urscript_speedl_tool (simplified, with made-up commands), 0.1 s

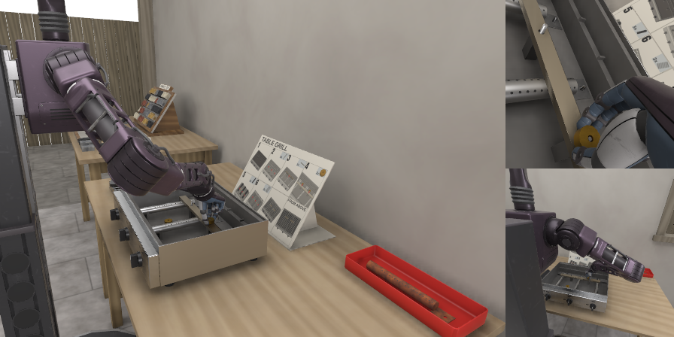R -119 474 956, -1 100 0, 37 0 93, 17, tips 10 24 104, 20 52 104, 5 56 105, -8 34 48, -18 34 44. Base. Camera 537, 1 31 95, 100 -3 0

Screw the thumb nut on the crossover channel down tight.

speedl(in_tool([0.000, 0.000, 0.000, -0.02, -0.04, 0.18]), a=5)
rq_move(250)
set_thumb([0.000, 0.000, 0.000])
set_index([-0.004, 0.009, -0.003])
set_middle([0.000, 0.000, 0.000])
set_ring([0.000, 0.000, 0.000])
set_little([0.000, 0.000, 0.000])
set_base([0.000, 0.000, 0.00])
